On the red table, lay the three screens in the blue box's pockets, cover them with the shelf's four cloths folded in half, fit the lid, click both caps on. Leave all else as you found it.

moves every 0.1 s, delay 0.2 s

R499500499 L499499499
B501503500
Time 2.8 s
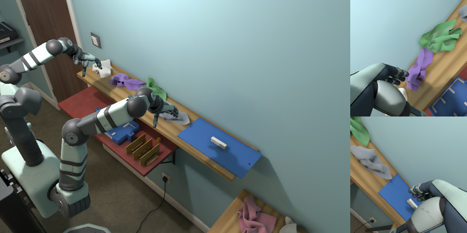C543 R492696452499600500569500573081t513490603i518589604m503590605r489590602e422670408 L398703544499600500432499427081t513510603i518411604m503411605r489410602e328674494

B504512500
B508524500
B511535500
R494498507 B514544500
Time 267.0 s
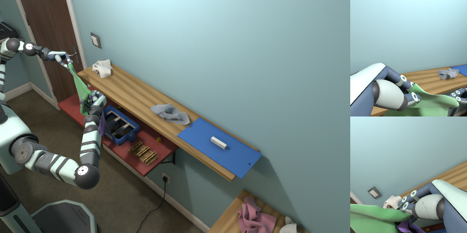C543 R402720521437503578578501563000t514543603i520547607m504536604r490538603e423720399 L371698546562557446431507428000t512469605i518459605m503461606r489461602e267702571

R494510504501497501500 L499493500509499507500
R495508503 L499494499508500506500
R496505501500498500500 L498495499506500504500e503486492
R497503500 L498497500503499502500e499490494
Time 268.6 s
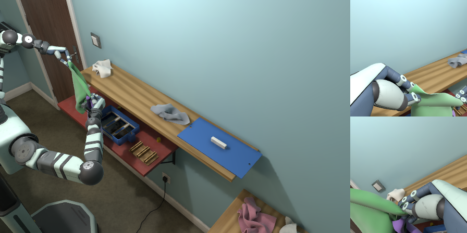C543 R399727524432502574574501568000t514543603i520547607m504536604r490538603e425720404 L371694547551576460430510429000t512469605i518459605m503461606r489461602e272688565

hold
hold
hold
hold
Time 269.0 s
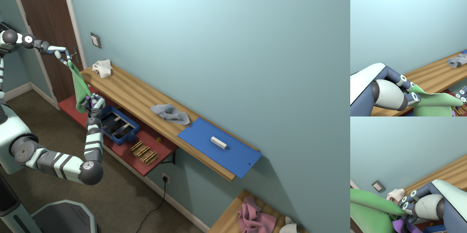C543 R399727524432502574574501568000t514543603i520547607m504536604r490538603e425720404 L371694547551576460430510429000t512469605i518459605m503461606r489461602e272688565

hold
hold
hold
hold
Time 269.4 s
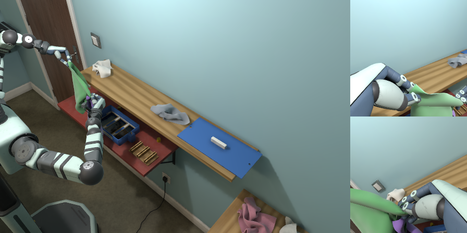C543 R399727524432502574574501568000t514543603i520547607m504536604r490538603e425720404 L371694547551576460430510429000t512469605i518459605m503461606r489461602e272688565

hold
hold
hold
hold
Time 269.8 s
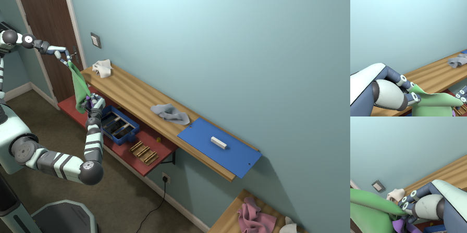C543 R399727524432502574574501568000t514543603i520547607m504536604r490538603e425720404 L371694547551576460430510429000t512469605i518459605m503461606r489461602e272688565

hold
R499500499 L498499499501500500500
R498501500 L498499499502499501500
R495503502 L498498499504499504500e501488491
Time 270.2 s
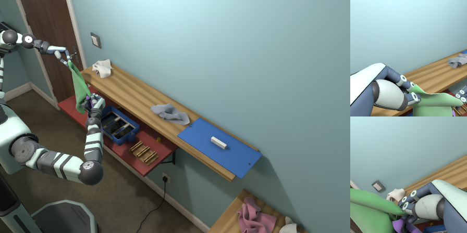C543 R399727524432502574574501568000t514543603i520547607m504536604r490538603e425720404 L371694547551576460430510429000t512469605i518459605m503461606r489461602e272688565

R492504504 L498498499506499506500e501482486
R490505506 L498498499507498507500e503479483
R489506508 L499498499508497509500e505477480
R489506508 L499498499509497509500e507477478
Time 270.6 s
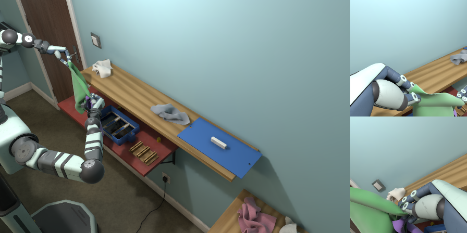C543 R397728526432502574574501568000t514543603i520547607m504536604r490538603e426720406 L371694547548581465430510429000t512469605i518459605m503461606r489461602e273684561

R489506508 L499499499509498509500e507479477
R489506508501500499500 L499499498509498509500
R488505508 L499499498509497509500e511482478
R488506508 L499499499509497509500e510482476
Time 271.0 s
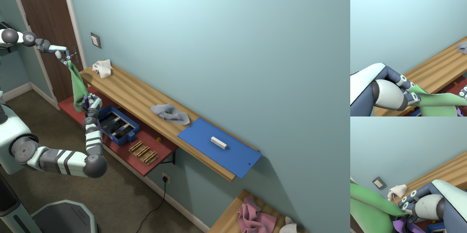C543 R392731529432502574574501568000t514543603i520547607m504536604r490538603e428720412 L371694547537590477432510427000t512469605i518459605m503461606r489461602e275674552

R489506508 L498499499509498509500
R490505507 L498499499508498508500e510487477
R490504506 L499499499507498507500
R493502503 L499499499505499504500e505492485
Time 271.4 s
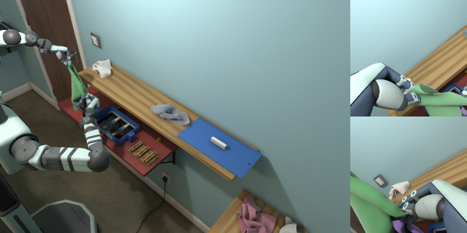C543 R388734533432502574574500568000t514543603i520547607m504536604r490538603e429720419 L370694548525596491433510426000t512469605i518459605m503461606r489461602e279667542

R496501501 L499499499502499502500
hold
R499500500 L498500500
hold
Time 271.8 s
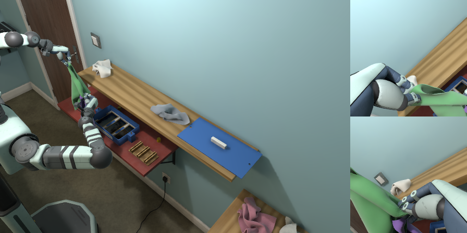C543 R385735535432502574574500568000t514543603i520547607m504536604r490538603e430721423 L370694548518598498434510426000t512469605i518459605m503461606r489461602e281663535

hold
hold
hold
hold
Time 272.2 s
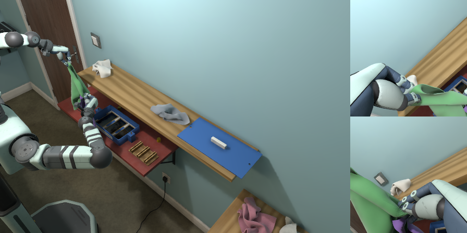C543 R386735535432502574574500568000t514543603i520547607m504536604r490538603e430721423 L370694548518598498434510425000t512469605i518459605m503461606r489461602e282663535

L497499500
hold
hold
hold
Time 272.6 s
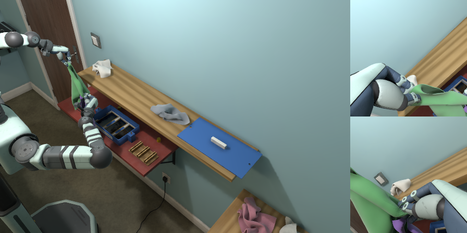C543 R386735535432502574574500568000t514543603i520547607m504536604r490538603e430721423 L370694548518598498434510425000t512469605i518459605m503461606r489461602e281663535

hold
Rt503525485i495478490m501495496r499502500
Rt501506495i497490495m500508500r499509501
R498500500t499481502i499510500m499525504r499522501
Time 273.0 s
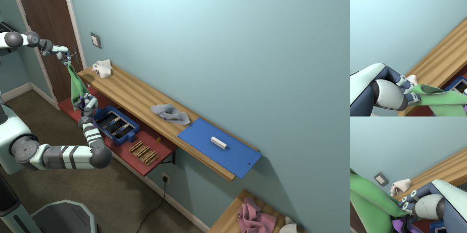C543 R386735535432502574574500568000t514543603i520547607m504536604r490538603e430721423 L370694548518598498434510425000t512469605i518459605m503461606r489461602e281663535

Rt499470502i498516499m500527502r499523501
Rt499466503i498516499r500515499
Rt499477499i498512498m501514498r501507498
Rt499492499i499505499m501506499r501505499
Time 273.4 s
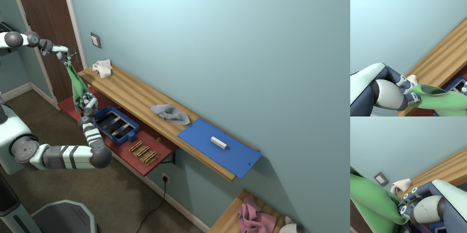C543 R385735535432502574574500568010t514532604i519555607m503554606r488556604e430721423 L370694548518598498434510425000t512469605i518459605m503461605r489461602e281663535

Rm500502500
Rt500502500
hold
hold
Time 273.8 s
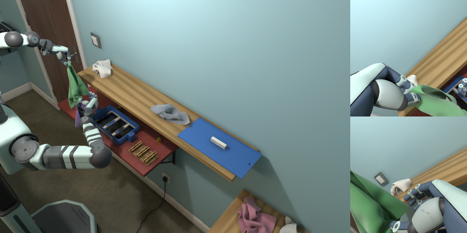C543 R385735535432502574574500568042t513512604i518566605m504566605r489565602e430721423 L370694548518598498434510425000t512469605i518459605m503461605r489461602e281663535

hold
hold
hold
hold
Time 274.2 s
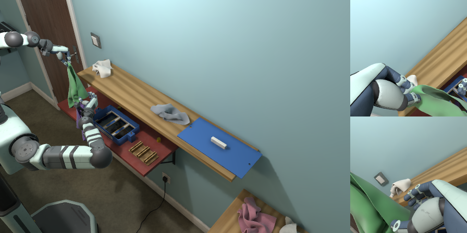C543 R385735535432502574574500568040t513513604i518566605m503565605r489565602e430721423 L370694548518598498434510425000t512469605i518459605m503461605r489461602e281663535

hold
hold
hold
hold
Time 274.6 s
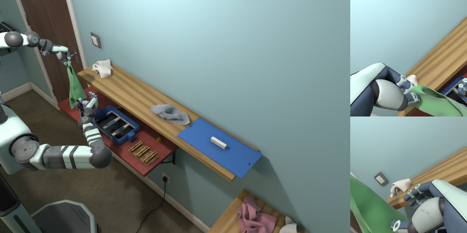C543 R385735535432502574574500568040t513513604i518566605m503565605r489565602e430721423 L370694548518598498434510425000t512469605i518459605m503461605r489461602e281663535

hold
hold
R498499500
hold
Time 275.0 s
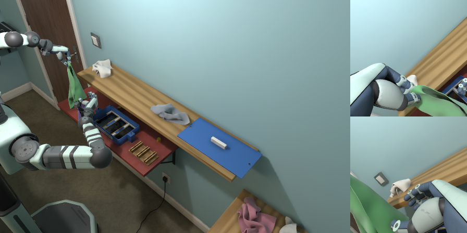C543 R385735535432502574574500568040t513513604i518566605m503565605r489565602e430721423 L370694548518598498434510425000t512469605i518459605m503461605r489461602e281663535

hold
hold
R499500499
R500500499
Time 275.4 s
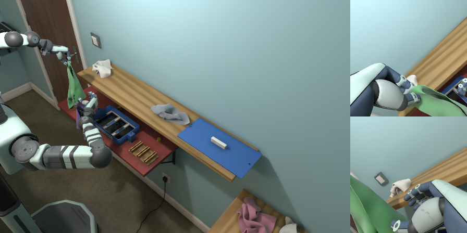C543 R385735535432502574574500568040t513513604i518566605m503565605r489565602e430721423 L370694548518598498434510425000t512469605i518459605m503461605r489461602e281663535

R502501497
R505502495
R508503491
R511504489
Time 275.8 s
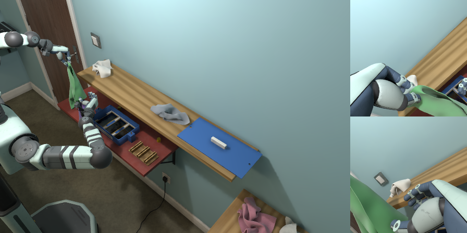C543 R386736535432502574574500568040t513513604i518566605m503565605r489565602e430721422 L370694548518598498434510425000t512469605i518459605m503461605r489461602e281663535

R513505487
R514506486
R514506485
R515506486500499500500
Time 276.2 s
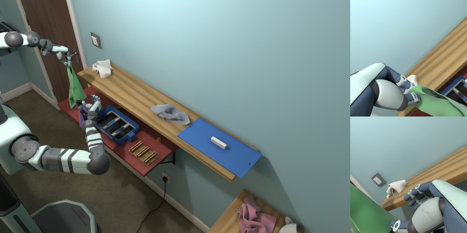C543 R391738530432502574574500568040t513513604i518566605m503565605r489565602e429723415 L370694548518598498434510425000t512469605i518459605m503461605r489461602e281663535

R515506486
R515505486
R514505487
R512505488
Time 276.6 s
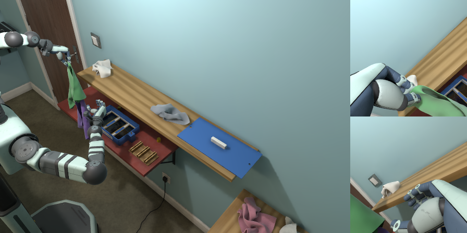C543 R398741524432502573573500568040t513513604i518566605m503565605r489565602e427726406 L370694548518598498434510425000t512469605i518459605m503461605r489461602e281663535

R508504491
R505502494
R502501497
R501500499
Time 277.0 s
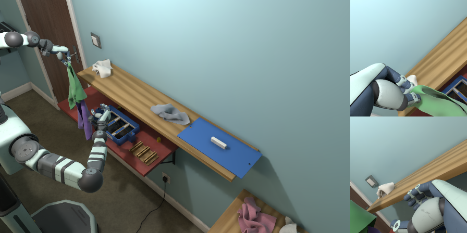C543 R404743519432502573573500568040t513513604i518566605m503565605r489565602e424727400 L370694548518598498434510425000t512469605i518459605m503461605r489461602e281663535

hold
hold
hold
hold
